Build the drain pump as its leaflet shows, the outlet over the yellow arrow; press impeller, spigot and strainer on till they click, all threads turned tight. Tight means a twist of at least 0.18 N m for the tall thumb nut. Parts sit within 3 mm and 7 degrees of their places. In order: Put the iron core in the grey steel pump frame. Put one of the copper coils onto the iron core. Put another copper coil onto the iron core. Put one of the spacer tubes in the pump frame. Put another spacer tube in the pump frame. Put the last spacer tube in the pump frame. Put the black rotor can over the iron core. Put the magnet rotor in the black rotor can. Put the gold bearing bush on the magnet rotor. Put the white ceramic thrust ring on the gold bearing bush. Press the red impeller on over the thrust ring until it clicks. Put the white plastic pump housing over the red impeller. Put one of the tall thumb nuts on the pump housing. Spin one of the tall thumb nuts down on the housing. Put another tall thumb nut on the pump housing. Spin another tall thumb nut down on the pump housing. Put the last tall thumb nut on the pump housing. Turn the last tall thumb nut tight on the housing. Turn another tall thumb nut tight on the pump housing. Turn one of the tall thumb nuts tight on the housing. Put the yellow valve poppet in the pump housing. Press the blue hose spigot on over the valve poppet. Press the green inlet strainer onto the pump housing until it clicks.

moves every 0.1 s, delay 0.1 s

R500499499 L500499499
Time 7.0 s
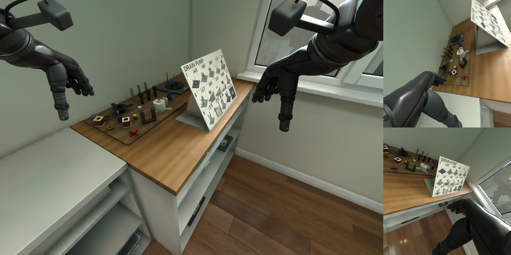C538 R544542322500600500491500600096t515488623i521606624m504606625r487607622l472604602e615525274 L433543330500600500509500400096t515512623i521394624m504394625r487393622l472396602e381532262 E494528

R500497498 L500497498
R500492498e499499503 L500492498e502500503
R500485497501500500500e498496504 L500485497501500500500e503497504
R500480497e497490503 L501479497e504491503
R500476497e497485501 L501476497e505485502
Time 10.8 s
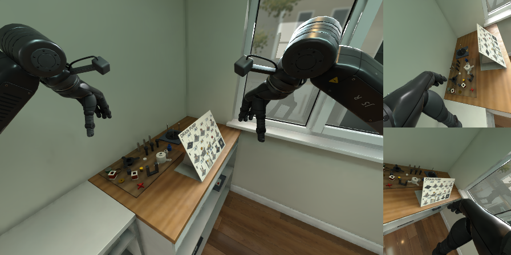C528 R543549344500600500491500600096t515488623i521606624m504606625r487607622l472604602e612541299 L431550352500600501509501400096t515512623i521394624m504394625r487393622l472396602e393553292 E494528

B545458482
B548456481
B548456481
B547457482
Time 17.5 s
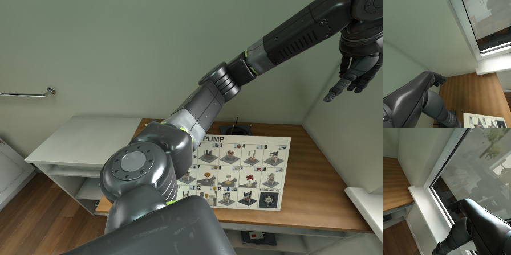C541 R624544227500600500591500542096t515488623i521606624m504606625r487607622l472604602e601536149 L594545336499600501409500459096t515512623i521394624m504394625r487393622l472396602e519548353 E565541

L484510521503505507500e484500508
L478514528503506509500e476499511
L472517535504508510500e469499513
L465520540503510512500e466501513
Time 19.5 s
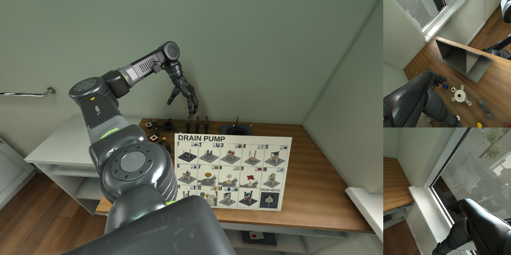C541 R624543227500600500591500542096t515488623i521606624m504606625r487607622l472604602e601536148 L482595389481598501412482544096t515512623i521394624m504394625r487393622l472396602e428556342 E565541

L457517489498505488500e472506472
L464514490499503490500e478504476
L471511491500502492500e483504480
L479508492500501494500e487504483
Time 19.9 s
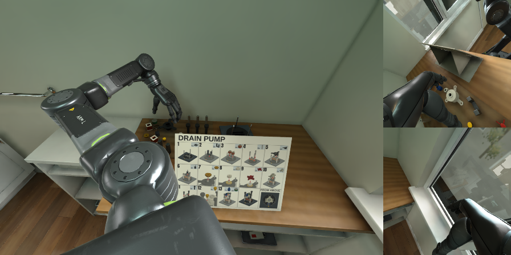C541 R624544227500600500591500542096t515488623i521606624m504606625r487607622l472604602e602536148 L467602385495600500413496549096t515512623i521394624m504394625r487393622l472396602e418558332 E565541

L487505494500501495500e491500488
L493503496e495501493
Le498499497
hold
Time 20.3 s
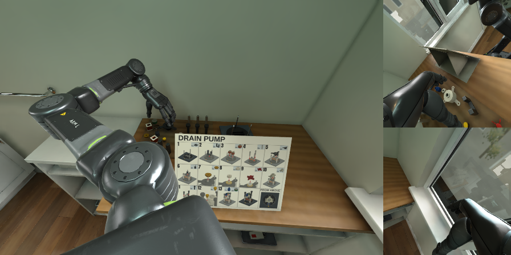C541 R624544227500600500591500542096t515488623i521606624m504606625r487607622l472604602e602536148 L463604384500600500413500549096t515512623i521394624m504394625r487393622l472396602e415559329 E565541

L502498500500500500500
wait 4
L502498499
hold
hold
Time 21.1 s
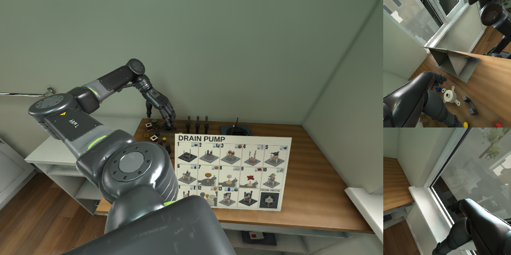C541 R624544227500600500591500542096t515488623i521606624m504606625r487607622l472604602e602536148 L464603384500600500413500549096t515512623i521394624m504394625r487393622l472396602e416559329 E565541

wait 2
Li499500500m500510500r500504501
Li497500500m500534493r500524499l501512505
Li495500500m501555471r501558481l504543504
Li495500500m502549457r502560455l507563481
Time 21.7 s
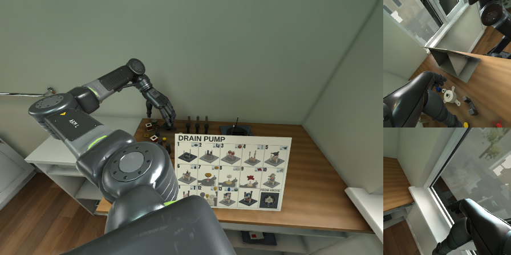C541 R624544227500600500591500542096t515488623i521606624m504606625r487607622l472604602e602536148 L464603384500600500413500549091t515512623i519394624m504417622r487409622l473403606e416559329 E565541

Lm502527461r503538450l506550456
Ll503523457
Lm500502493l500502475
Lm500500495l500500494
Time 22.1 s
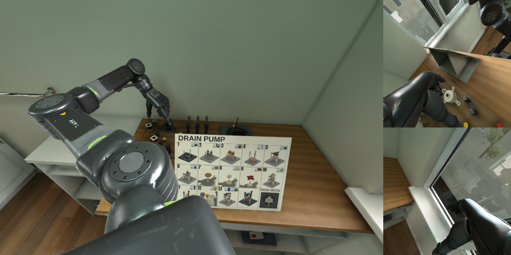C541 R624544227500600500591500542096t515488623i521606624m504606625r487607622l472604602e602536148 L464603384500600500413500549072t515512623i515395624m506456579r490460571l479462565e416559329 E565541

Lm500500496r500500496l500499496
hold
L502506499t500495502i500510502
L502520499t500489502
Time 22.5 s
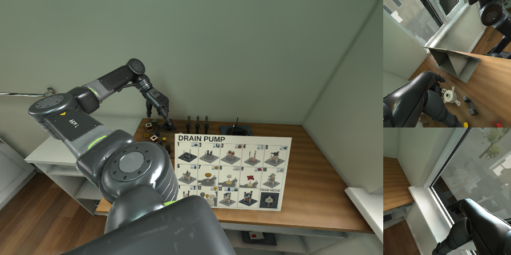C541 R624544227500600500591500542096t515488623i521606624m504606625r487607622l472604602e602536148 L464603384500600500413500549072t515512623i515395624m506456574r490460567l478461560e416559329 E565541

L502535500t500495502i500509503r500500499
L502544500t500480503i501523501m500500497r500500498l501500498
L502546500t500498499i500501499m500501500r500499500l501500500
L502544500t500490501i500506500m500500499r500500499
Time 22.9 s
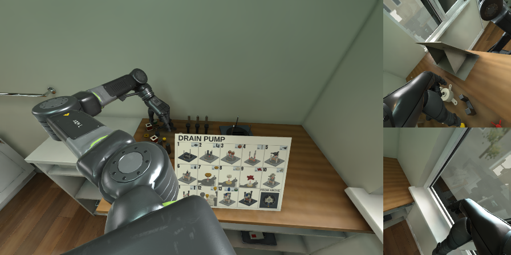C541 R624544227500600500591500542096t515488623i521606624m504606625r487607622l472604602e602536148 L464618384500600499413500549047t515498626i516416628m506456573r490460565l479461558e416562330 E565541

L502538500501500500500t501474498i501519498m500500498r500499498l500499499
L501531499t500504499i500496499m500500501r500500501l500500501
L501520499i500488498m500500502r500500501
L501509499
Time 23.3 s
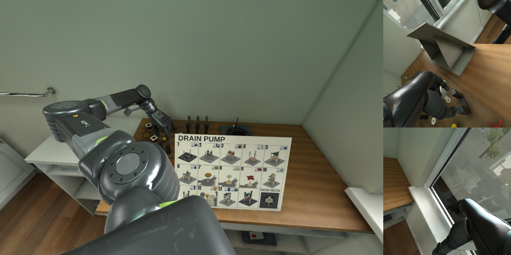C541 R624544227500600500591500542096t515488623i521606624m504606625r487607622l472604602e602536148 L464633384500600500413500550035t515488626i516419627m506457573r490460565l479461559e418564331 E565541

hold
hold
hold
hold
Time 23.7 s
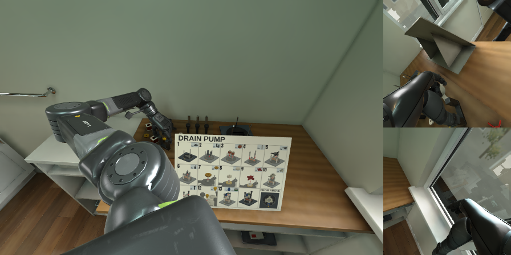C541 R624544227500600500591500542096t515488623i521606624m504606625r487607622l472604602e602536148 L464634384500600500413500550055t515501625i515406625m506457574r490460566l479461560e418565332 E565541

L499491511500503501500
L497486521500506501500
L498494521500506500500
L499507513
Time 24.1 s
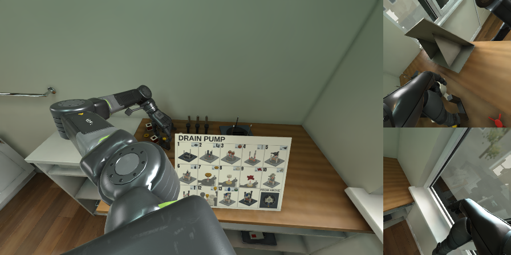C541 R624544227500600500591500542096t515488623i521606624m504606625r487607622l472604602e602536148 L463631389500600500416500554055t515501624i515406625m506457574r490460566l479461560e422564337 E565541

L500509505
L501503501
L501499499
hold
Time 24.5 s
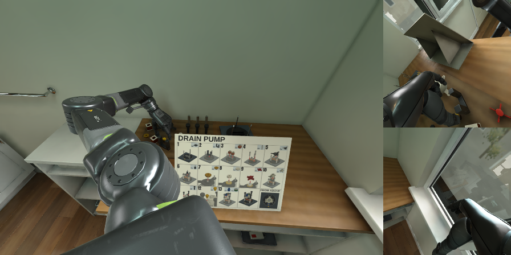C541 R624544227500600500591500542096t515488623i521606624m504606625r487607622l472604602e601536148 L463634391500600500417500555055t515501624i515406625m506457574r490460566l479461560e424564338 E565541

hold
L501509500
L501518500
L501522499500501500500
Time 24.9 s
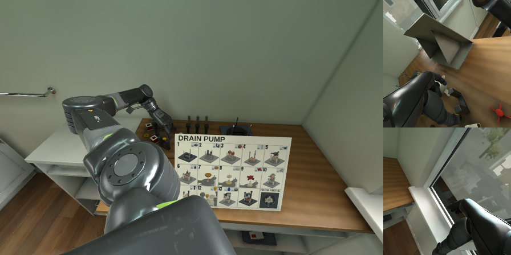C541 R624544227500600500591500542096t515488623i521606624m504606625r487607622l472604602e602536148 L463636391500600500416500555055t515501624i515406625m506457574r490460566l479461560e425565339 E565541

L501518499
L501510499
hold
hold
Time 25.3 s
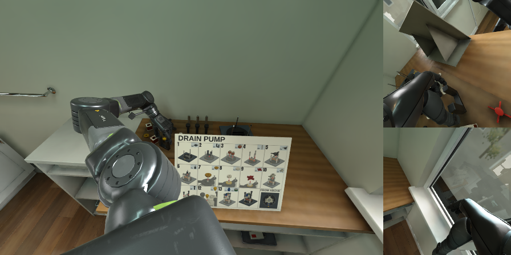C541 R624544227500600500591500542096t515488623i521606624m504606625r487607622l472604602e601536148 L463643391500600500417500556055t515501624i515406625m506457574r490460566l479461560e426566340 E565541

L500499499
hold
Lt500495500i500506500
hold
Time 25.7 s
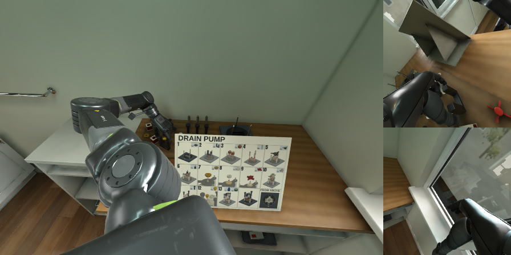C541 R624544227500600500591500542096t515488623i521606624m504606625r487607622l472604602e602536148 L463643391500600500417500556055t515501624i515406625m506457574r490460566l479461560e426566340 E565541

Li500506500
Lt500496500i500506500
Lt500496500i500506500
Lt500496500i500501500
Lt500496500i500505500
Lt500486500i500515500m500500497r500500498l500500498
Lt501476498i502525497r500500497
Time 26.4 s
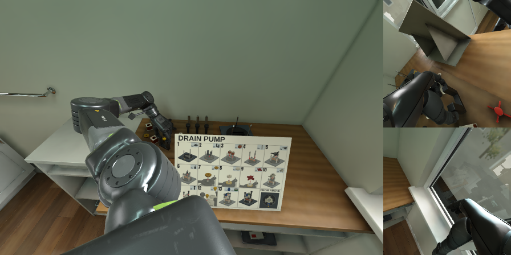C541 R624544227500600500591500542096t515488623i521606624m504606625r487607622l472604602e602536148 L463643391500600500417500556043t515494624i515415625m506456574r490460566l479461559e426566340 E565541

Lt501473497i502527496m500500497l501500497
Lt502472497i503527496m500500497r500500497
Lm500500497r500500497l501499497
L501489499m500500497
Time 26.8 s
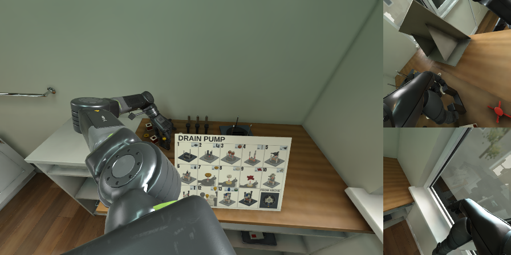C541 R624544227500600500591500542096t515488623i521606624m504606625r487607622l472604602e601536148 L463643391500600500417500556042t515493625i516416625m506456569r491460562l479461556e426566340 E565541

L501473499m500500497r500500497l500500498
L506458500500499500500m500500497l500500498
L515451502500498500500m500500497r499500497l500500498
L529457505500496500500
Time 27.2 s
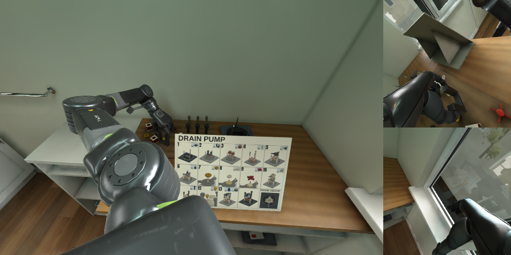C541 R624544227500600500591500542096t515488623i521606624m504606625r487607622l472604602e602536148 L465629392500600500416500555042t515493625i516416626m506456566r490460559l479460553e424563338 E565541

L544471509500493501500m500499497r500499498l500499498e510497509
L554484512500491501500
L558488513500490500500
L557489512500490500500r499499499l500499499
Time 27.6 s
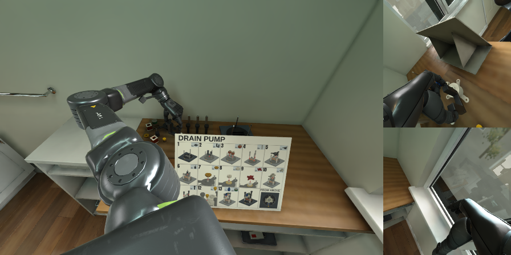C541 R624544227500600500591500542096t515488623i521606624m504606625r487607622l472604602e601536148 L484621396499600500411499545042t515493625i516416626m506455563r491459557l479459551e429561344 E565541

L556489511500491499500
L556489511501491499500
L556489511501490500500r500498499
L556488511500490500500
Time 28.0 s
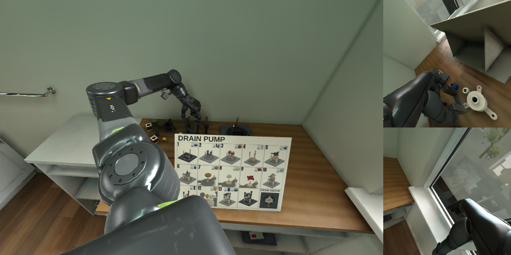C541 R624544227500600500591500542096t515488623i521606624m504606625r487607622l472604602e601536148 L506617401499600500406499533042t515493625i516416626m506455563r490458556l478458551e440558351 E565541

L556488511500490500500
L555489512501491499500
L556489512501491499500
L556489511501491500500
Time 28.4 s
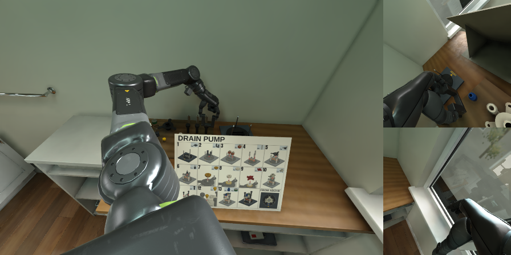C541 R624544227500600500591500542096t515488623i521606624m504606625r487607622l472604602e601536148 L525614405499600500403500522042t515493625i516416626m506455563r490457556l478458551e450555356 E565541

L556488511501490500500
L555488511501490500500e546490509
L555488511501490500500e549489507
L555491511501490499500t503472496i501527495e551492505
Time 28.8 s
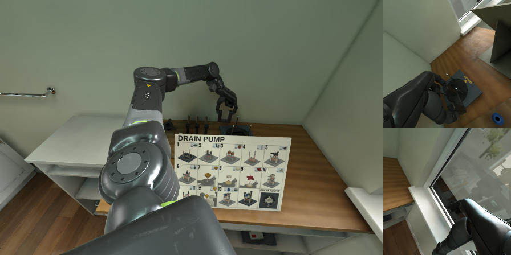C541 R624544227500600500591500542096t515488623i521606624m504606625r487607622l472604602e601536148 L550610410499600500400499508042t515493625i516416626m506455563r490457556l478458551e472551362 E565541

L554498511501489499500e554497502
L545513509500491500500
L531532506
L515546503
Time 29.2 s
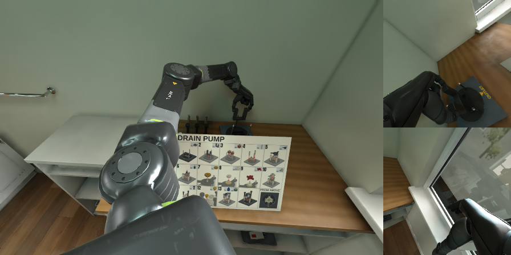C541 R624544227500600500591500542096t515488623i521606624m504606625r487607622l472604602e601536148 L567613414499600499400499496042t517493624i514416625m506455563r490457556l478458551e488550362 E565541

L504550501
L499543499501500499500
L498533498
L499520498t500473497
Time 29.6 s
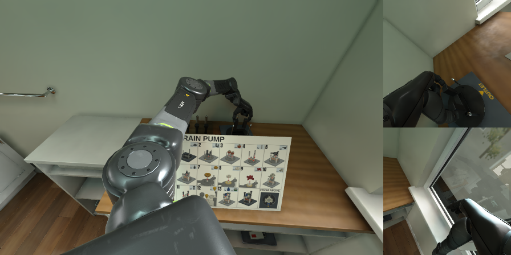C541 R624543227500600500591500542096t515488623i521606624m504606625r487607622l472604602e601535148 L569633415499600499400499496042t517493624i514416625m506455563r490457556l478458551e498563360 E565541

L500508498
hold
hold
hold
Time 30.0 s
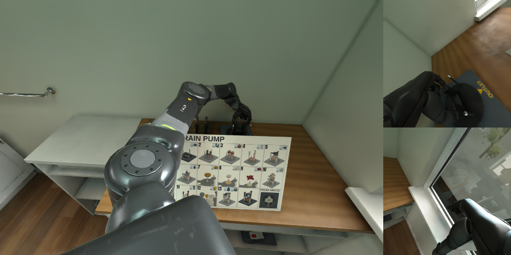C541 R624544227500600500591500542096t515488623i521606624m504606625r487607622l472604602e601536148 L569635415500600500400500496042t516493624i514417625m506455563r490457556l478458551e499565360 E565541

hold
hold
L498497498
hold
L498497498
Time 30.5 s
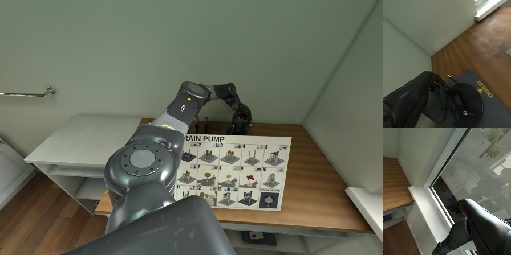C541 R624544227500600500591500542096t515488623i521606624m504606625r487607622l472604602e601536148 L569635415500600500400500496042t516493624i514417625m506455563r490457556l478458551e498564360 E565541

Lt499472497
hold
hold
hold
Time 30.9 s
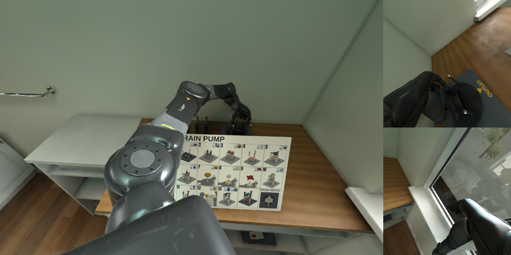C541 R624544227500600500591500542096t515488623i521606624m504606625r487607622l472604602e601536148 L569635415500600500400500496042t514493624i514417625m506455563r490457556l478458551e498564360 E565541

L501500498500501500500
L501501498500502500500
L501503498
L500504499t502472497
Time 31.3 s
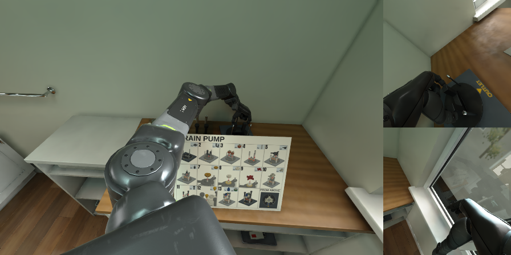C541 R624544227500600500591500542096t515488623i521606624m504606625r487607622l472604602e601536148 L569636414500600500400500498042t514493624i514417625m506455563r490457556l478458551e500566359 E565541

L500504499
L499504498
L499504498
L499503499
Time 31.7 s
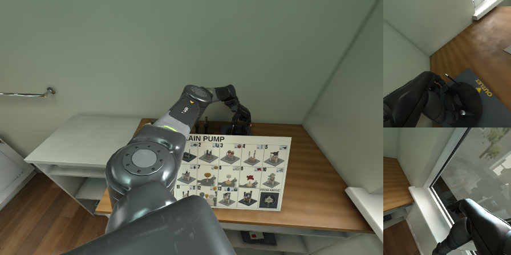C541 R624544227500600500591500542096t515488623i521606624m504606625r487607622l472604602e601536148 L569639414500600500400500498042t514493624i514417625m506455563r490457556l478458551e501567359 E565541

hold
L499498498
hold
hold
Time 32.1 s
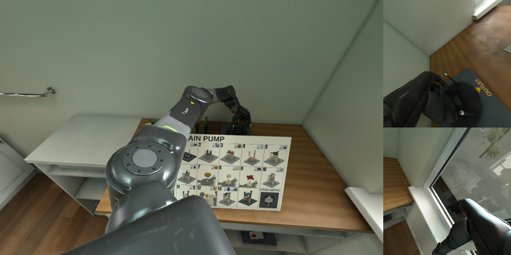C541 R624544227500600500591500542096t515488623i521606624m504606625r487607622l472604602e601536148 L569639414500600500400500498042t514493624i514417625m506455563r490457556l478458551e501568359 E565541

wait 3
Lt502483499i502516499
Lt500497500i500503500
Lt500501500i500499500
L500498499t500502500i500499500
Lt500502500i500499500
Lt500502500i500498500
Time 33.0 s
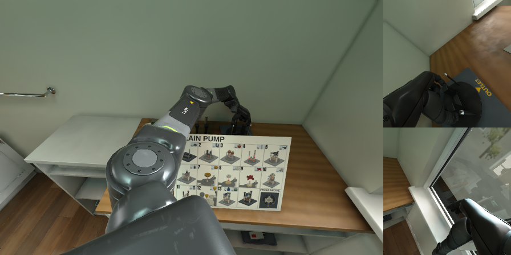C541 R624544227500600500591500542096t515488623i521606624m504606625r487607622l472604602e601536148 L570639415500600500400500498046t514496624i514414625m506455563r490457556l478458551e501568359 E565541

Lt500506500i500492500m500501503r500502502l500501502
Lt500505500i500493500m500501507r500501503l500501503
Lt501502500m500502507r500502507l501502506
Lt501498500m500500506l500500504
